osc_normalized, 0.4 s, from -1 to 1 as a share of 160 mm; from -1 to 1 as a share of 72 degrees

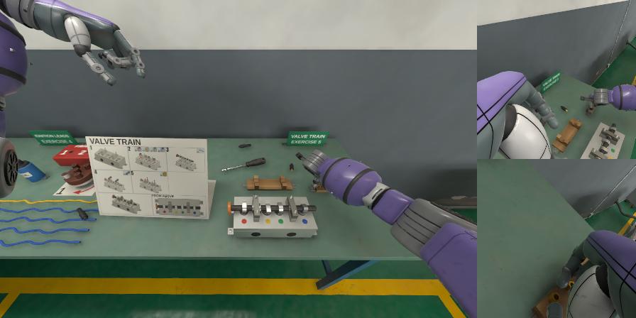R 558 -361 16, 2 -4 -100, 37 -93 4, 10, tips 17 29 107, 18 65 108, 6 43 74, -10 40 66. L 462 224 488, -40 -49 -77, -77 64 0, 25, tips 15 -19 125, 15 -75 125, 6 -43 74, -10 -40 66. Base. Head 0 42. Camera 117 0 576, 74 0 -67, 0 -100 0

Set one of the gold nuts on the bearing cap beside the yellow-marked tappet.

[0.000, -0.007, -0.041, 0.001, 0.003, -0.004, 0.79, 0.000, 0.000, 0.000, 0.000, 0.000, 0.000, 0.000, 0.000, 0.000, 0.000, 0.000, 0.000, 0.000, 0.000, 0.000, 0.000, 0.000, 0.000, 0.48, 0.000, 0.000, 0.000, 0.000, 0.000, 0.000, 0.000, 0.000, 0.000, 0.000, 0.000, 0.000, 0.000, 0.000, 0.000, 0.000, 0.000]
